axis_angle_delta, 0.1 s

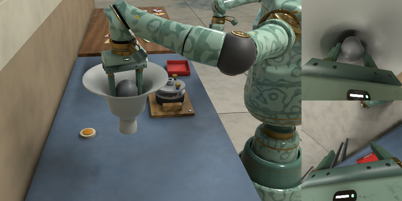R 353 -433 136, 0 0 -100, 0 100 0, 110. L 440 504 289, 0 -2 -100, 76 65 -1, 63. Base. Camera 86 1215 688, 32 -82 -47, -93 -36 -1

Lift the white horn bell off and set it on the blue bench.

right position: 0.0 0.0 0.0
left position: -0.3 4.7 -2.8; rotation: 0.03 -0.03 -1.00 18.2; gripper: 5.3
base: 0.0 0.0 0.0
